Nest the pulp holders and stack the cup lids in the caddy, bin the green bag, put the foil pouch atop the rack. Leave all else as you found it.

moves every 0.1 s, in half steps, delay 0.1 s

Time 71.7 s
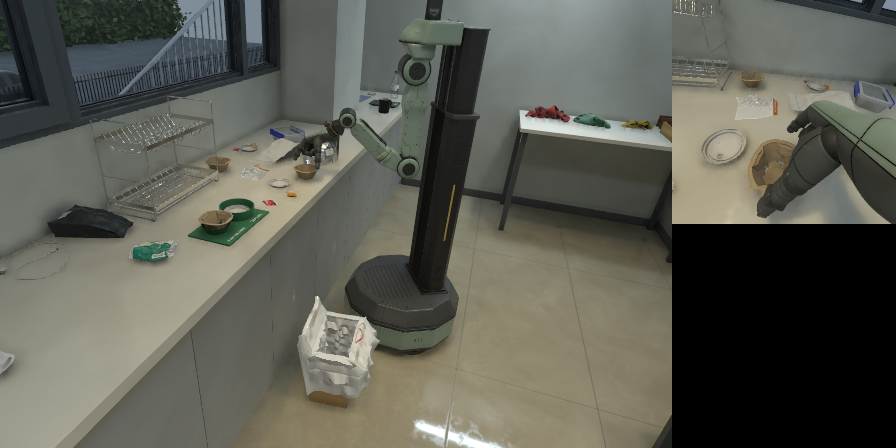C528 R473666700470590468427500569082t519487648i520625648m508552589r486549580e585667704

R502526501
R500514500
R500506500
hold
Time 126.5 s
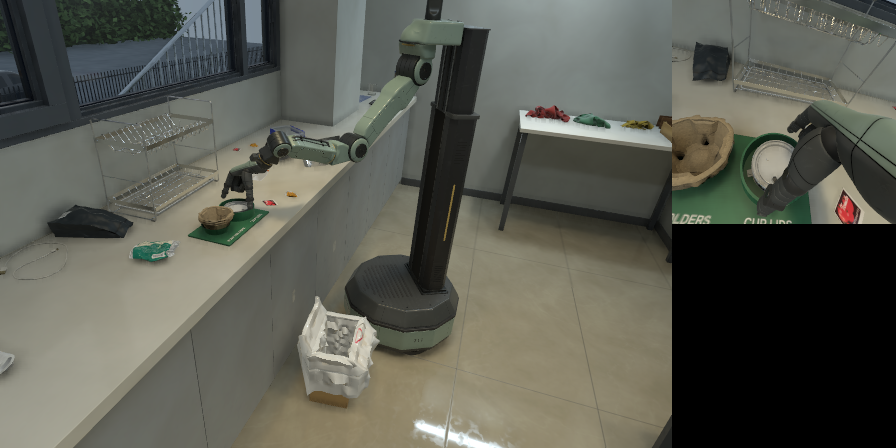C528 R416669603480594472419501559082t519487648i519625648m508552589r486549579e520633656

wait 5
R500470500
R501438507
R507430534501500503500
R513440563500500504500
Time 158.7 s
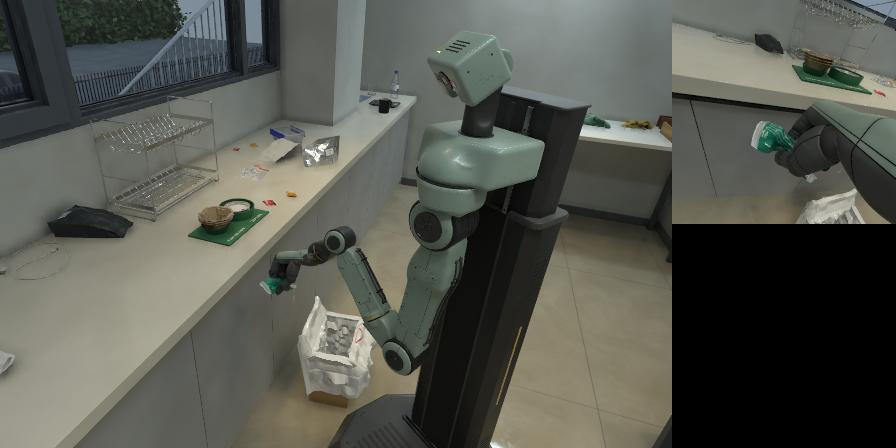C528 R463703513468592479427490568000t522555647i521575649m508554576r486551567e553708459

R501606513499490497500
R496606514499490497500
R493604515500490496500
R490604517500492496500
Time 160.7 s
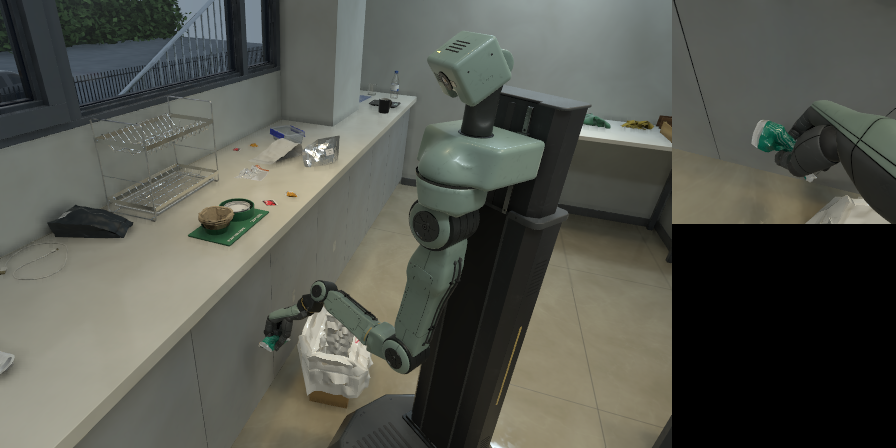C528 R459764521483594470413500550000t521554647i521576649m508554576r486551567e552708462

B488500512
R502498501 B480500520
R502498501 B473499527
B466499534
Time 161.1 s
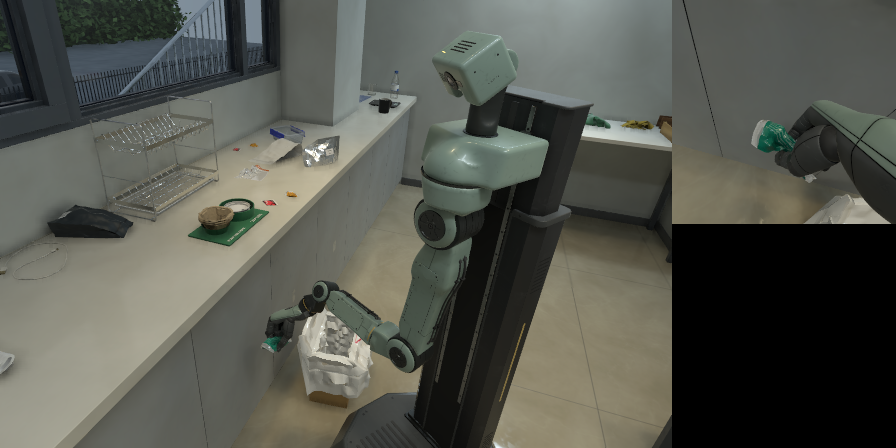C528 R461764520485594470412501547000t521554647i521576649m508554576r486551567e556708464

R501500498 B460499538
B454498544
B449498550
R500500500 B446497552
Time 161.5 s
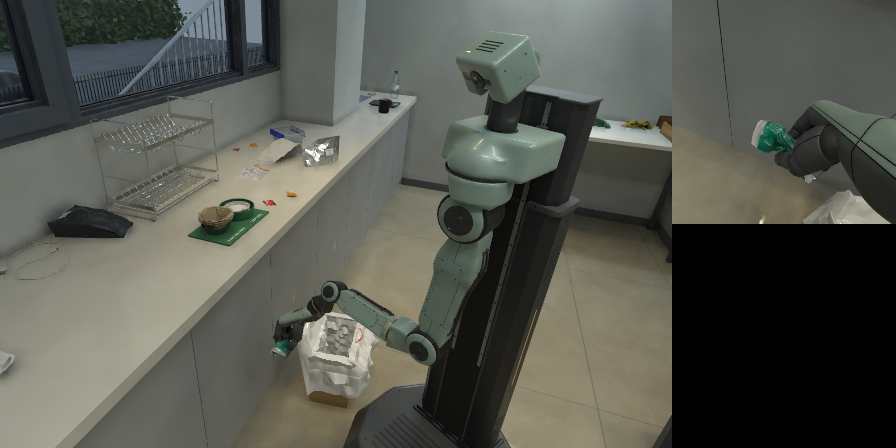C528 R469764516488594468407501536000t521554647i521576649m508554576r486551567e571708471

B443497555
R498500499 B440497557
B439497558
B439496559
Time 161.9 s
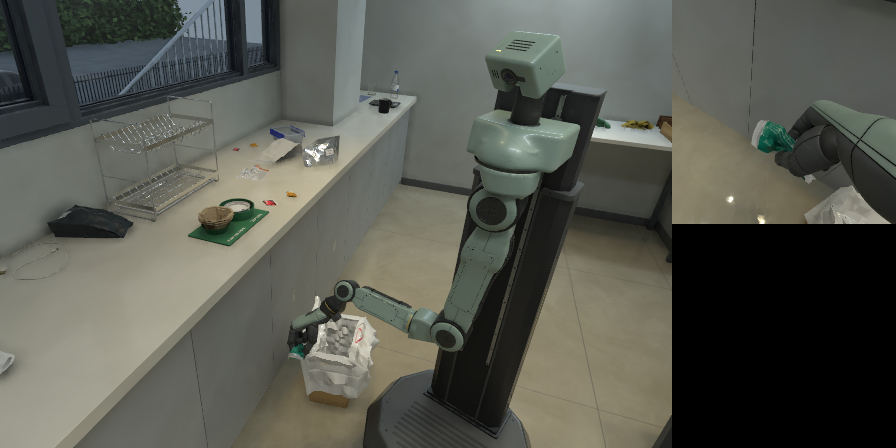C528 R482764512494594467402501519000t521554647i521576649m508554576r486551567e590708486

R500500500 B440496559
B441497556
B443497552
B447497551
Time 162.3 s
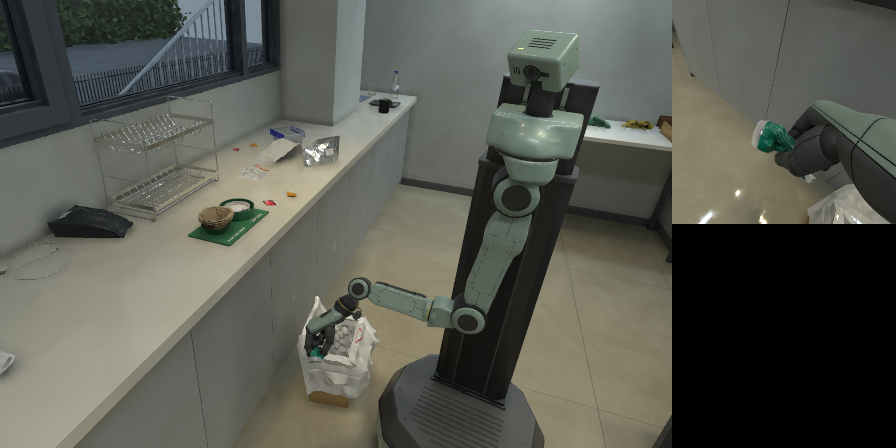C528 R497764511500594466400500501000t521554647i521576649m508554576r486551567e608708504

B452497547
B457498541
B462498534
R499500502 B468499529
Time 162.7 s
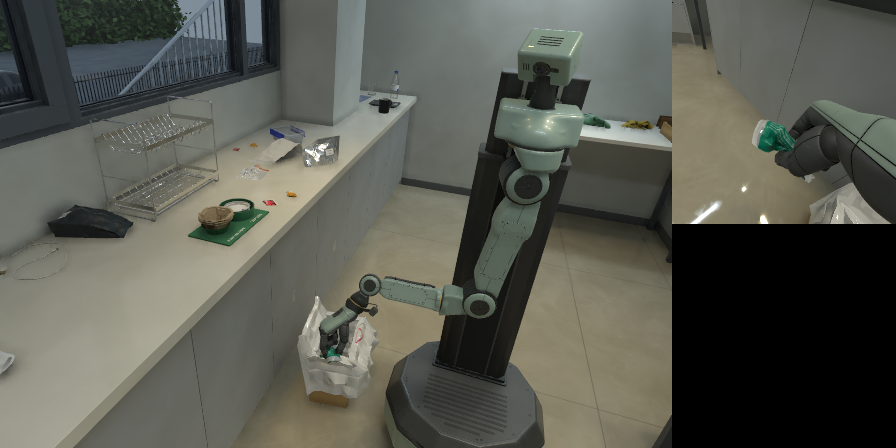C528 R509764511505594466401500486000t521554647i521576649m508554576r486551567e619708522

B475499522
B483499516
B491499510
B496499503
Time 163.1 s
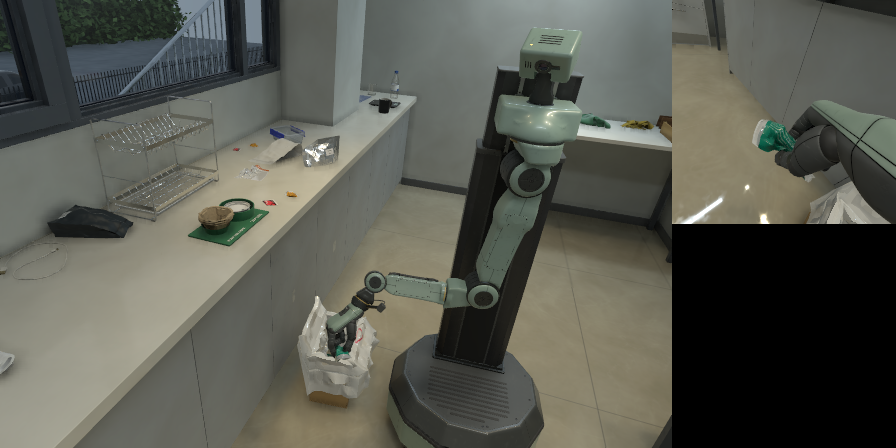C528 R514764514508594467402500479000t521554647i521576649m508554576r486551567e624708532

R500500500 B494499499
B486499494
B476500488
B467500480
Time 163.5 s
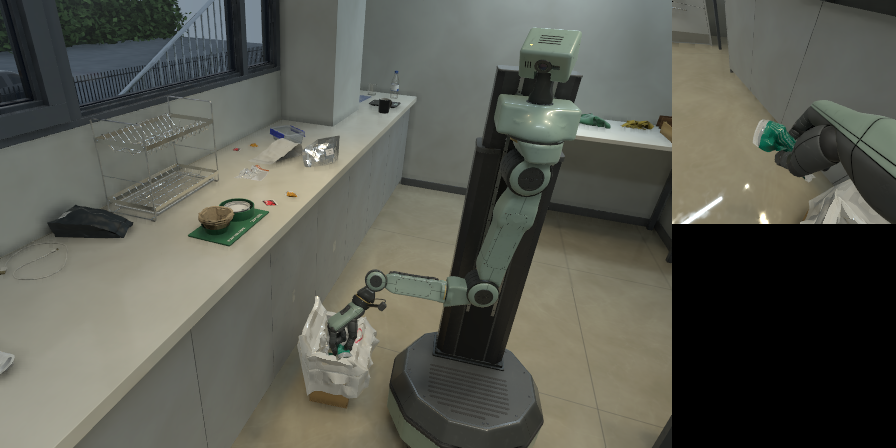C528 R515764517508594467402501478000t521554647i521576649m508554576r486551567e625708535

B460500477
R499500502 B455501473
B450501469
B445502469
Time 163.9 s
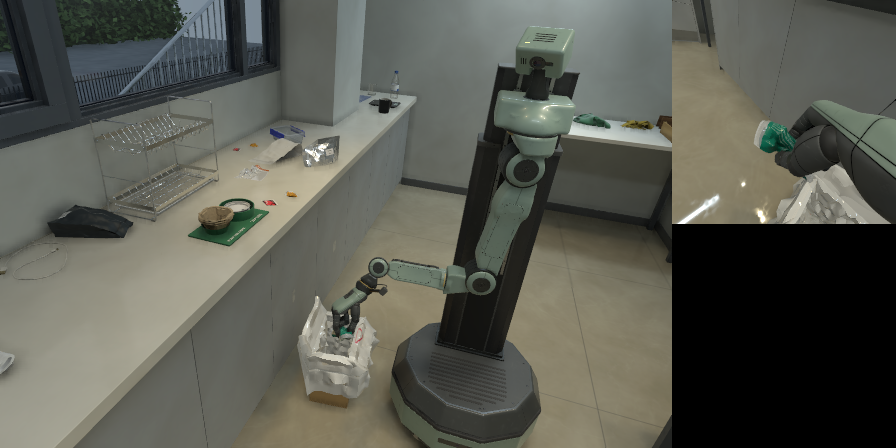C528 R519764540506594467401501484000t521554647i521576649m508554576r486551567e629708553

B442502468
B440502467
B440502468
B441502468
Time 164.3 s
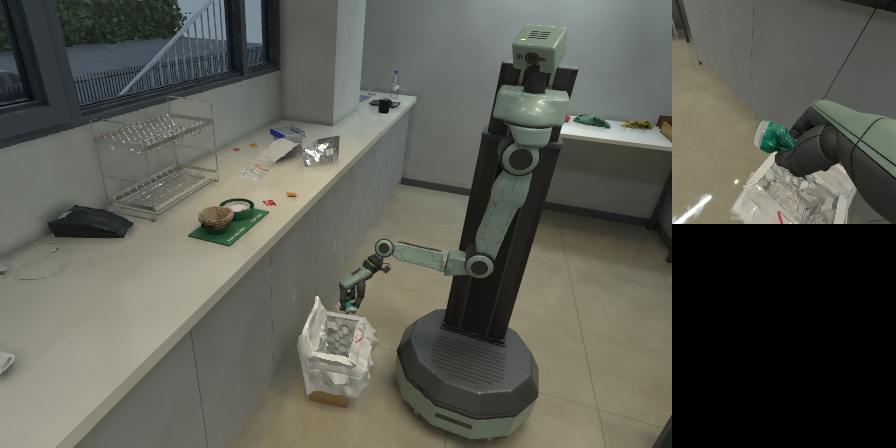C528 R526764576503594466400501493000t521554647i521576649m508554576r486551567e636708578

B444502470
B448502472
B452502476
B458502480
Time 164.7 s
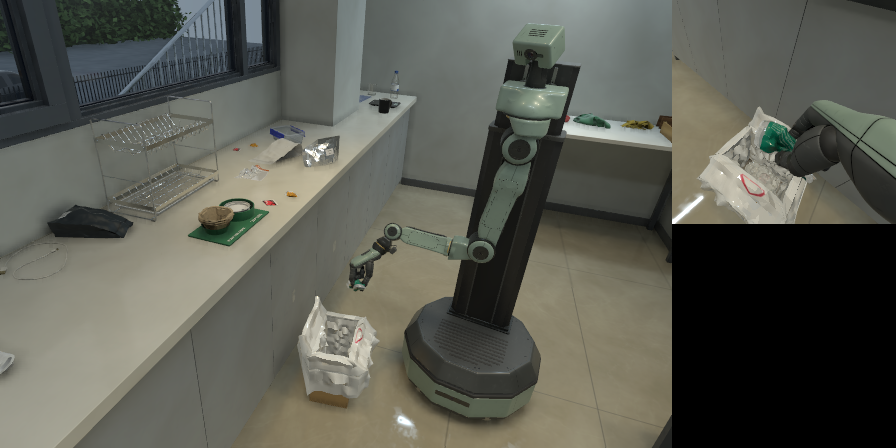C528 R537764614499594466400500503000t521554647i521576649m508554576r486551567e649708607

B465502484
R501500498 B473501488
B482501493
B491501497
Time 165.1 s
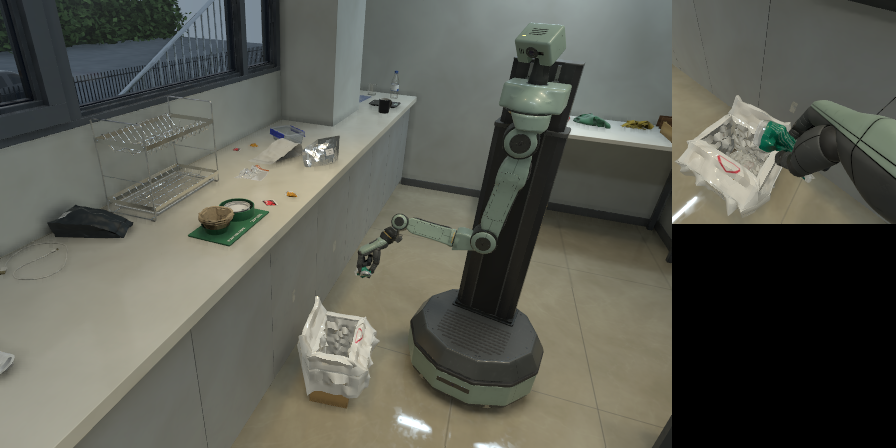C528 R544764632498594466400500508000t521554647i521576649m508554576r486551567e654708617

B501501496
B512501488
B525500473
B536500459
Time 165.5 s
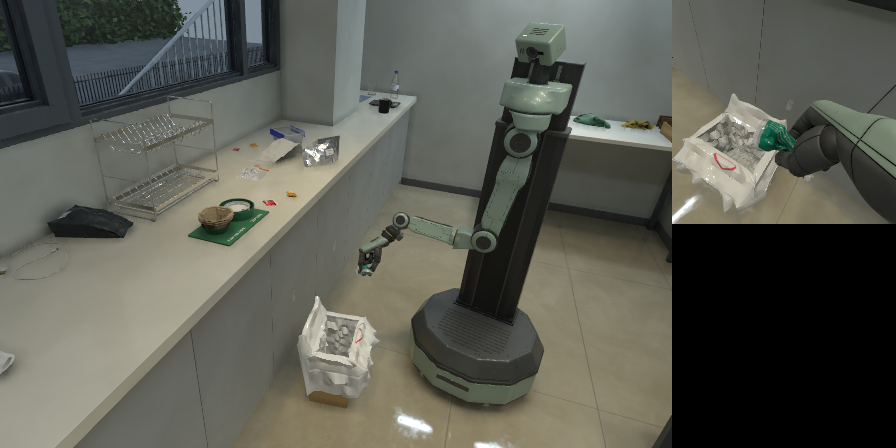C528 R545764634497594466400500510000t521554647i521576649m508554576r486551567e654708618

R497502501 B545499450
B550498443
B552498441
B550498444
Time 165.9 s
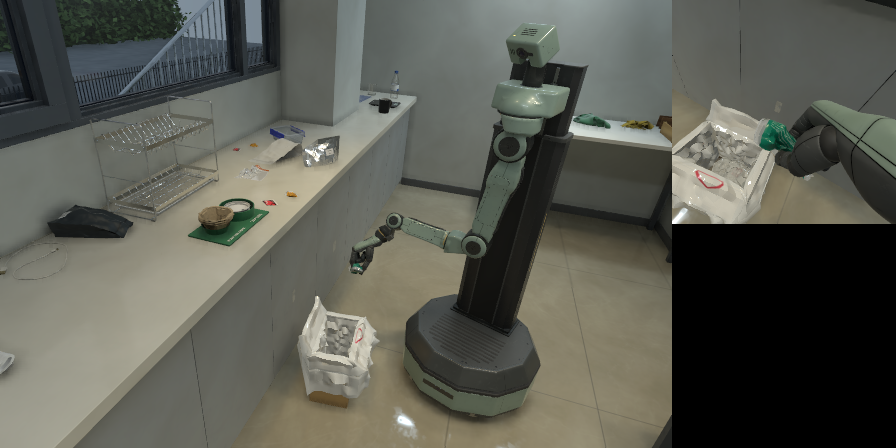C528 R535764638492594467403500524000t521554647i521576649m508554576r486551567e641708606

B545498449
B537499457
B525499470
B513500483
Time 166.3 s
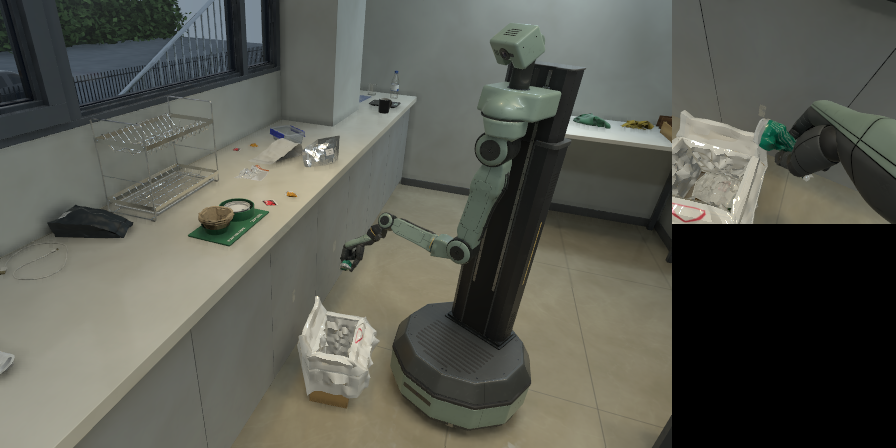C528 R525764642488594468407501538000t521554647i521576649m508554576r486551567e625708595

R503498499
R501498498
hold
hold
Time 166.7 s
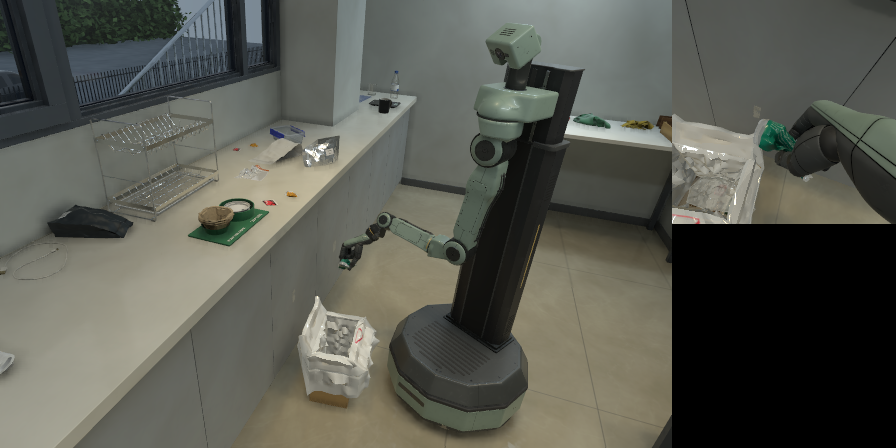C528 R524764644486594469409501541000t521554647i521576649m508554576r486551567e623708594

hold
hold
hold
R494506469500498500500
